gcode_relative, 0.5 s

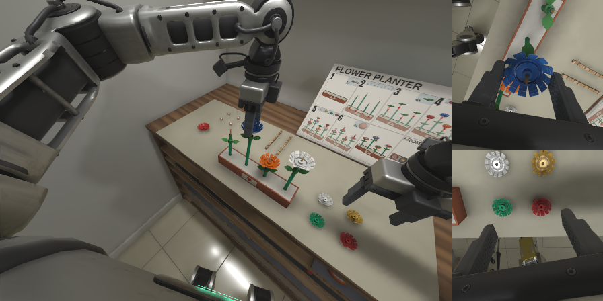R 321 -250 141, 0 0 -100, -23 -97 0, 79. L 442 35 223, 0 0 -100, 98 -18 0, 54. Base. Camera 117 20 467, 65 17 -74, 26 -97 0

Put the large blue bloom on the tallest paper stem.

T2 G91 G1 X0.0 Y0.0 Z0.0 A0.0 B0.0 C0.0 S66.3
